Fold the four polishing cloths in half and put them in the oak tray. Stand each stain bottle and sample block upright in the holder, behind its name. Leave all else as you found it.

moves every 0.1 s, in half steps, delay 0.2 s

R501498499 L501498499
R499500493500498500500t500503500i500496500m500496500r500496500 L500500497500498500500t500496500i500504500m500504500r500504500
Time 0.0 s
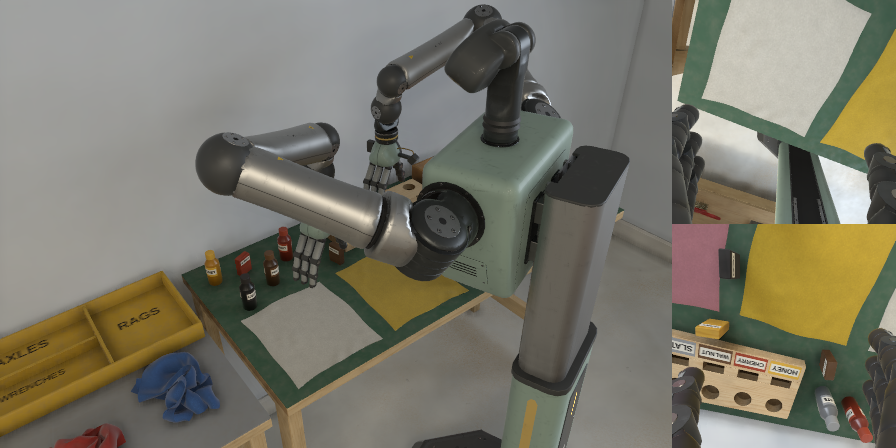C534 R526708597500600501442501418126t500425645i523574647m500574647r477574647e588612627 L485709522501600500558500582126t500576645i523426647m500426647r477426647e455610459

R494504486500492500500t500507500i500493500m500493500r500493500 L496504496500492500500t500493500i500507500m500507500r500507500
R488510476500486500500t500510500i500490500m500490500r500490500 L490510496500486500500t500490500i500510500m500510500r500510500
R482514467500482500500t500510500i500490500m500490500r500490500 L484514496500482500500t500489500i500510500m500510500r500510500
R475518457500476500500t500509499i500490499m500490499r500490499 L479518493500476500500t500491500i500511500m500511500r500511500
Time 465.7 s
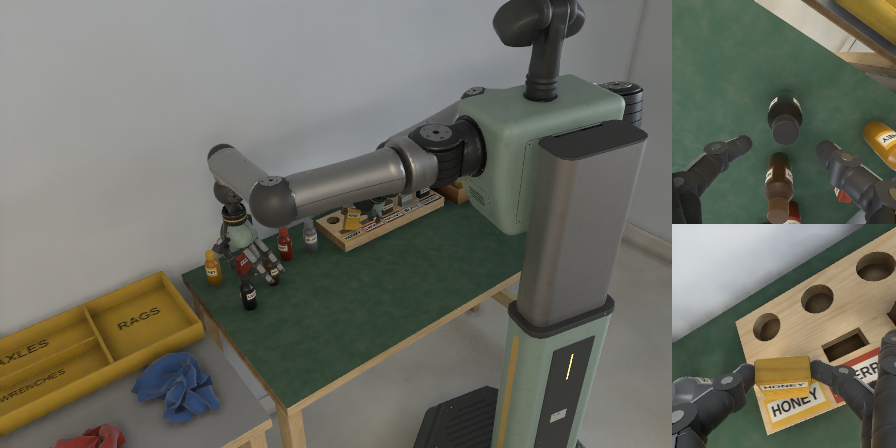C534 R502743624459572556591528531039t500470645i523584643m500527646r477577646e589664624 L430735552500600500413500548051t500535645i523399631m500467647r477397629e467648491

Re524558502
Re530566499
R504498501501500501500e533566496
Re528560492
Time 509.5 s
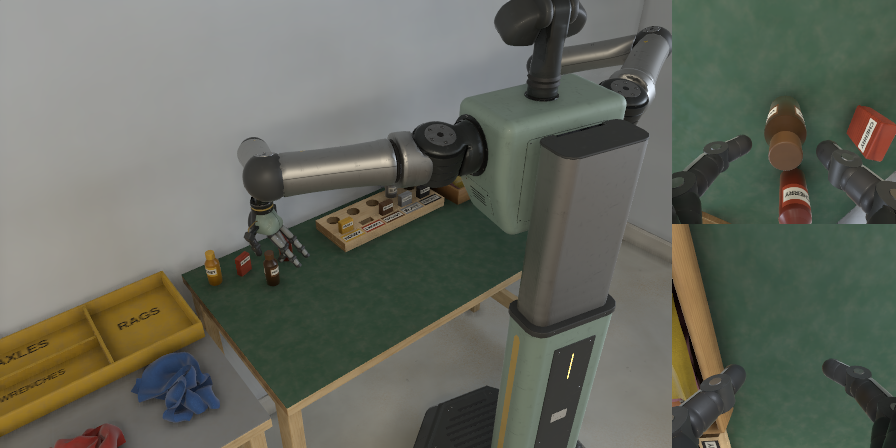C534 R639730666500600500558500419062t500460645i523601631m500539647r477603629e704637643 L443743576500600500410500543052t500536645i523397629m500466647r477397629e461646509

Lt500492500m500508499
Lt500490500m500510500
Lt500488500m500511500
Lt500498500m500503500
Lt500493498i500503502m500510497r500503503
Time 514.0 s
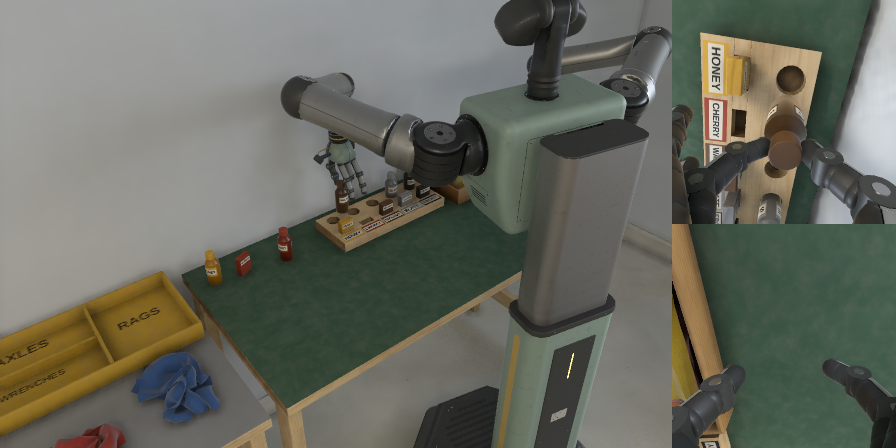C534 R639731666500600500558500419062t500460645i523601631m500539647r477603629e704637643 L496729644500600500437500578020t500521644i523422645m500483646r477422645e476632575

L563498544501506501500
L556500537501506499500
L545502532501504499500e542504540
L535504524e538502533
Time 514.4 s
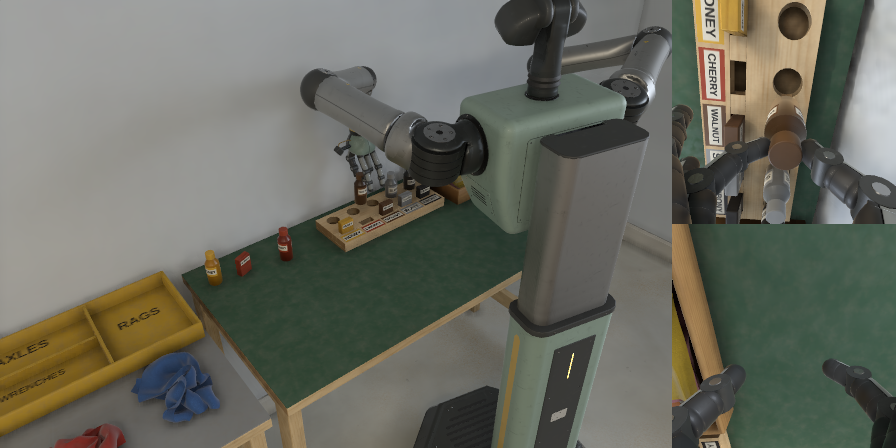C534 R639731666500600500558500419062t500460645i523601631m500539647r477603629e704637643 L510730655499600500441500580020t500521644i523422645m500483646r477422645e487633587

L527506519501502501500
L515508510500502500500
L510504504
L504502499
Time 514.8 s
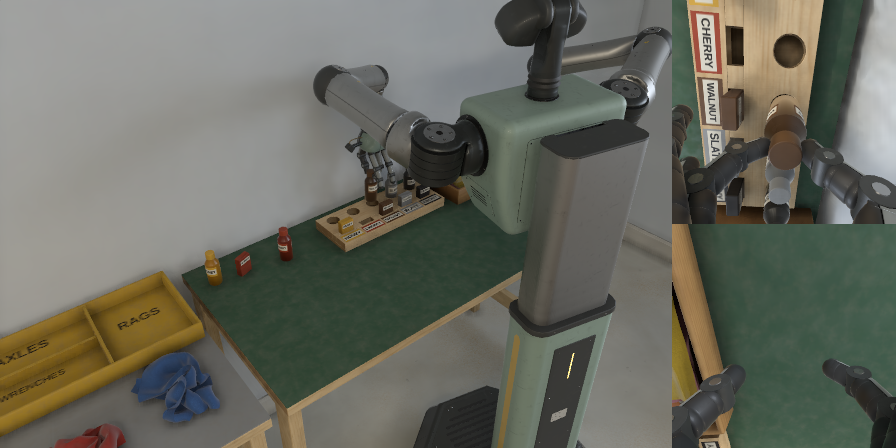C534 R639731666500600500558500419062t500460645i523601631m500539647r477603629e704637643 L518731661499600500442499581020t500521644i523422645m500483646r477422645e494633594

L500500497
hold
hold
hold
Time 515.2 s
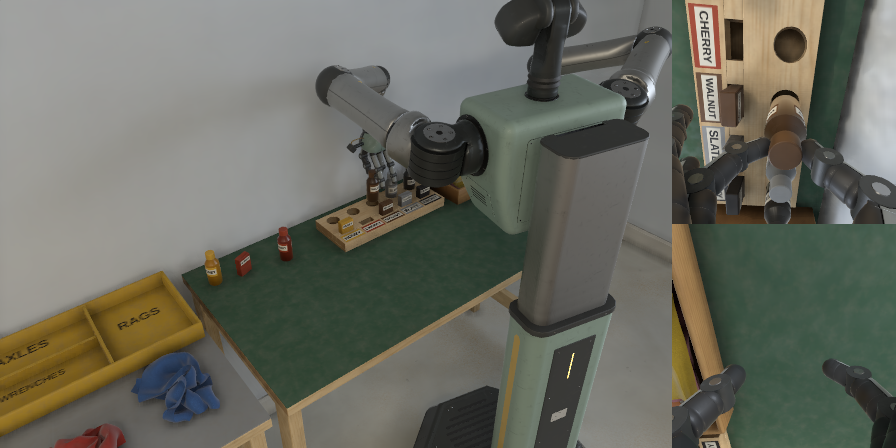C534 R639731666500600500558500419062t500460645i523601631m500539647r477603629e704637643 L519732661500600500442500582020t500521644i523422645m500483646r477422645e495634595

hold
hold
L496498496
hold
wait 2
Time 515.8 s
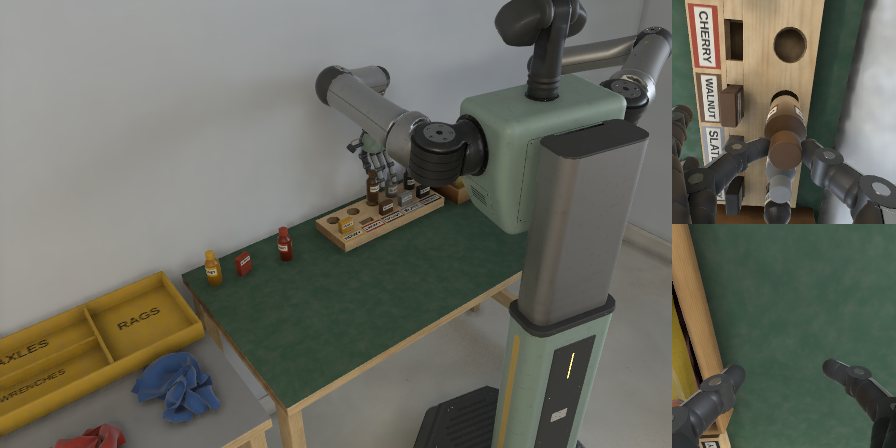C534 R639731666500600500558500419062t500460645i523601631m500539647r477603629e704637643 L518732661500600500442500582020t500521644i523422645m500483646r477422645e495634595

hold
L499502496
L499506496
L499508496
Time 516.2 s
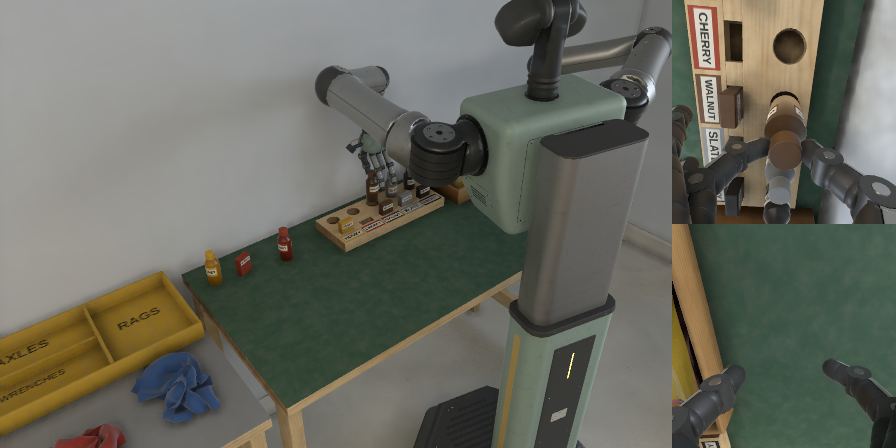C534 R639731666500600500558500419062t500460645i523601631m500539647r477603629e704637643 L518732661500600500442500582020t500521644i523422645m500483646r477422645e495634595

L500508497
L500508497
L500508497
L499508496
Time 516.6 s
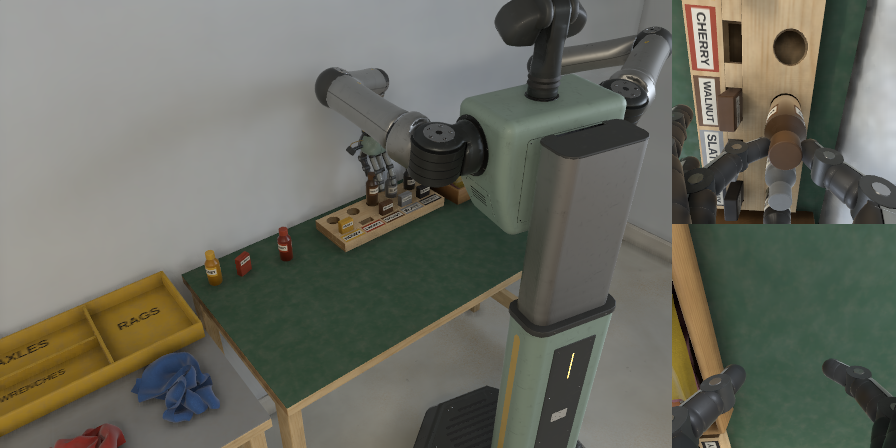C534 R639731666500600500558500419062t500460645i523601631m500539647r477603629e704637643 L518734661500600500442500582020t500521644i523422645m500483646r477422645e495635595

L499510496
L500510497
L500510497
L500508497
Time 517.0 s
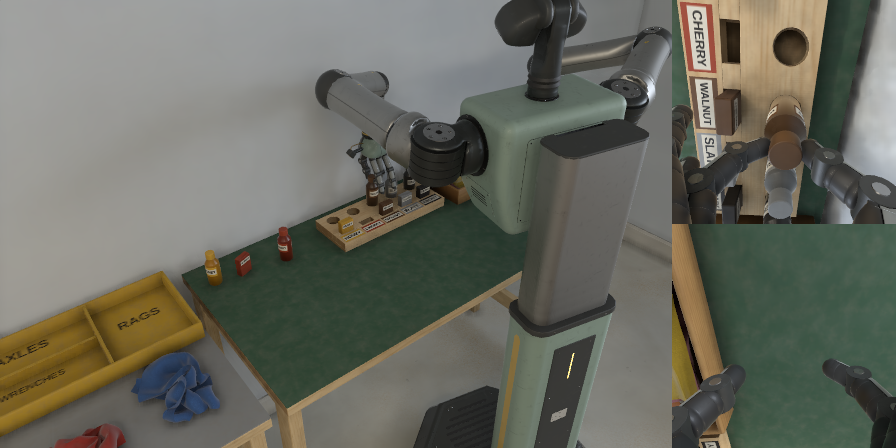C534 R639731666500600500558500419062t500460645i523601631m500539647r477603629e704637643 L518737661500600500442500582020t500521644i523422645m500483646r477422645e495637595

L499508496
L500508497
L500508497
L500506497
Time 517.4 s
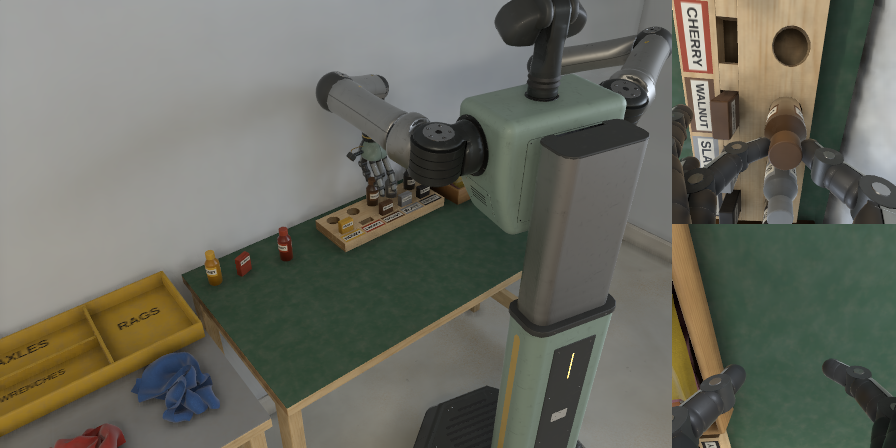C534 R639731666500600500558500419062t500460645i523601631m500539647r477603629e704637643 L518739661500600500442500582020t500521644i523422645m500483646r477422645e495638595

L499504496
hold
L500500497
hold
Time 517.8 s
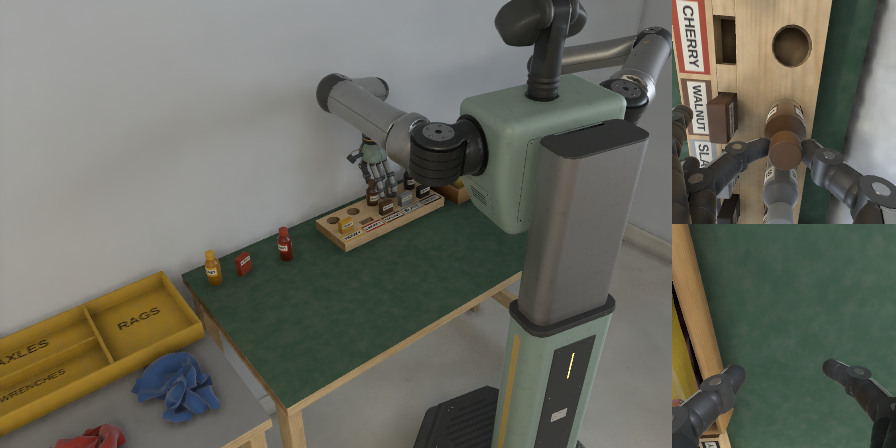C534 R639731666500600500558500419062t500460645i523601631m500539647r477603629e704637643 L518741661500600500442500582020t500521644i523422645m500483646r477422645e495639596

hold
Lt500487495
Lt500494498m500511496
Lt500501500m500500501
Lm500499500
hold
Lt500501500m500499500
Lm500499500
Lt500505500i500497499m500494500r500497499
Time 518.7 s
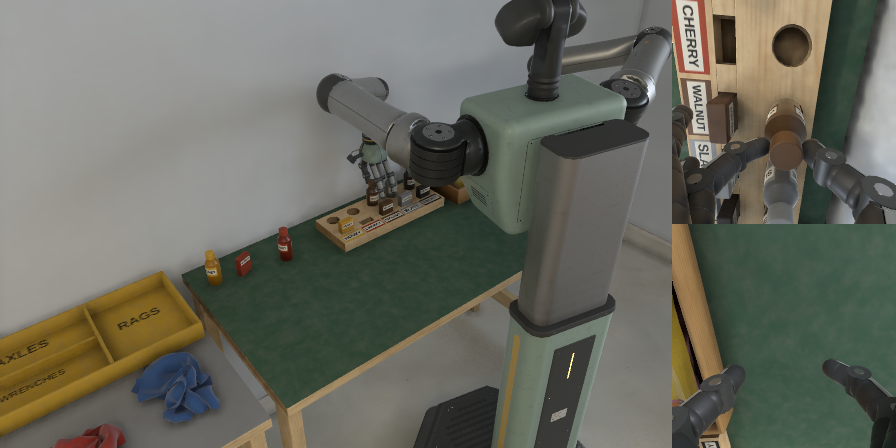C534 R639731666500600500558500419062t500460645i523601631m500539647r477603629e704637643 L518741661500600500442500582024t500523645i523422645m500481646r477422645e495639596

Lt500510500i500486492m500489500r500487493
Li500486492r500484491
Lt500505500i500487492r500485490
Li500488491r500487491
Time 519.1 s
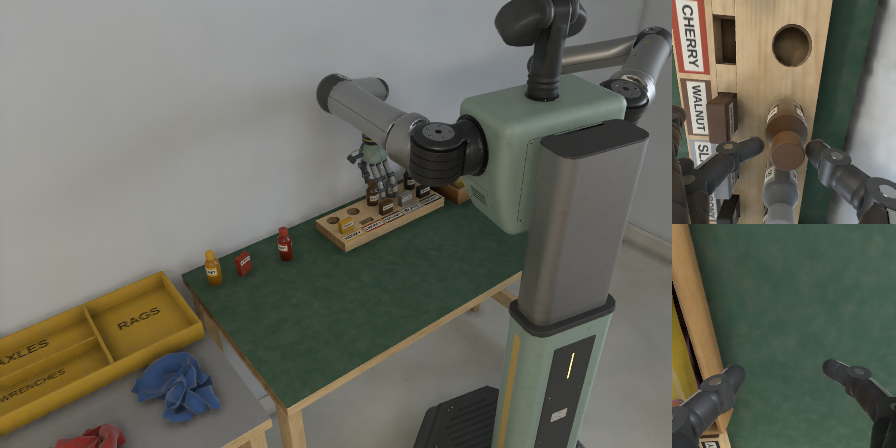C534 R639731666500600500558500419062t500460645i523601631m500539647r477603629e704637643 L518741661500600500442500582037t500529645i523415642m500474646r477415642e495639596

Li500490492r500491493
Lr500494495
Li500496496r500498498
L497492497i500498498
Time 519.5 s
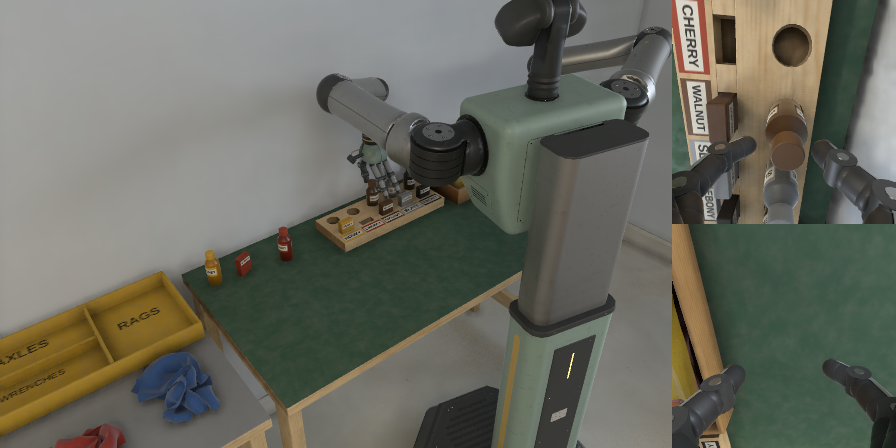C534 R639731666500600500558500419062t500460645i523601631m500539647r477603629e704637643 L518741661500600500442500582044t500532645i523401632m500470646r477399631e495639596

L499480496
L497468494r500496496
L494456491
L478458480500498500500
